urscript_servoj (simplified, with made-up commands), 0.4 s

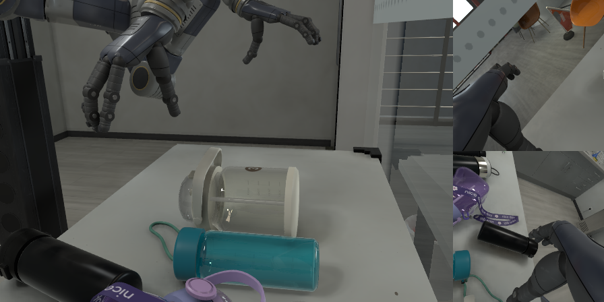R joints -31 80 76 85 -113 -90 69, 443 -381 229, 0 0 -100, -55 -83 0, 96, tips 15 -12 123, 21 106 124, 4 106 125, -13 107 122, -28 104 102. L joints -34 51 20 90 -8 -86 -13, 598 -3 282, 24 -10 -97, -89 37 -26, 96, tips 15 36 106, 21 -129 107, 4 -131 108, -13 -131 104, -30 -123 86. Torso joints 555. Camera 692 -887 342, -23 93 -29, 97 23 -3
right: servoj([-0.5472, 1.3940, 1.3246, 1.4814, -1.9744, -1.5747, 1.1966])
right: rq_move(0)
right: set_thumb([0.015, -0.012, 0.123])
right: set_index([0.021, 0.106, 0.124])
right: set_middle([0.004, 0.106, 0.125])
right: set_ring([-0.013, 0.107, 0.122])
right: set_little([-0.028, 0.104, 0.102])
left: servoj([-0.6007, 0.8890, 0.3523, 1.5771, -0.1475, -1.5077, -0.2240])
left: rq_move(0)
left: set_thumb([0.015, 0.036, 0.106])
left: set_index([0.021, -0.129, 0.107])
left: set_middle([0.004, -0.131, 0.108])
left: set_ring([-0.013, -0.131, 0.104])
left: set_little([-0.030, -0.123, 0.086])
set_torso([0.555])

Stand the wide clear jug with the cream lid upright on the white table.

right: servoj([-0.3166, 1.4123, 1.3390, 1.4352, -1.9366, -1.4534, 1.0529])
left: servoj([-0.6403, 0.7663, 0.3087, 1.5156, 0.1662, -1.2487, -0.5006])
left: set_thumb([0.015, 0.037, 0.107])
left: set_index([0.021, -0.130, 0.107])
left: set_little([-0.031, -0.124, 0.084])
